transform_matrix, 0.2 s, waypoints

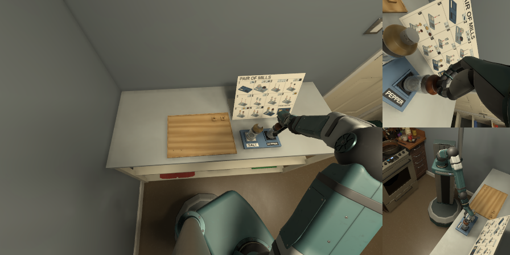R 611 340 182, 41 -20 -89, 44 90 0, 19, tips 15 28 124, 24 63 125, 7 63 125. Base. Head 62 62. Camera -30 230 885, 22 42 -88, 88 -47 0
matrix: -0.801 0.440 0.407 0.611 0.390 0.898 -0.204 0.340 -0.455 -0.005 -0.890 0.182; gripper: 0.019; thumb: 0.015 0.028 0.124; index: 0.024 0.063 0.125; middle: 0.007 0.063 0.125
base: 0.000 0.000 0.000
head: 1.083 1.081

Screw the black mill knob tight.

matrix: -0.786 0.539 0.303 0.613 0.503 0.842 -0.193 0.339 -0.359 0.001 -0.933 0.184; gripper: 0.005; thumb: 0.015 0.033 0.123; index: 0.024 0.060 0.125; middle: 0.007 0.061 0.125
base: 0.000 0.000 0.001
